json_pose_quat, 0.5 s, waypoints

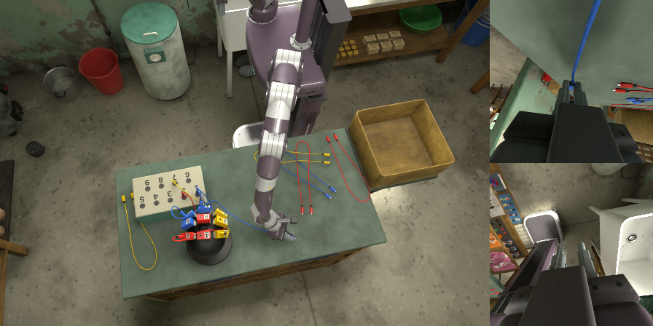R 208 -367 249, 0 0 -100, -1 -100 0, 26. L 133 703 57, -51 31 -80, -48 -88 -4, 11. Base. Camera 379 957 1446, -9 -40 -91, -98 21 1
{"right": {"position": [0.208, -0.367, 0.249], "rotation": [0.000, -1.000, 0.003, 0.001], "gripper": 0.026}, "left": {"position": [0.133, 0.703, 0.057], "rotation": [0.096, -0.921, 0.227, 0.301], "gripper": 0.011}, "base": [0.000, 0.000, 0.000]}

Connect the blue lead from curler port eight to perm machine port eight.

{"right": {"position": [0.208, -0.368, 0.249], "rotation": [0.001, -1.000, 0.003, 0.001]}, "left": {"position": [0.253, 0.578, 0.157], "rotation": [0.153, -0.980, 0.017, 0.122], "gripper": 0.000}}
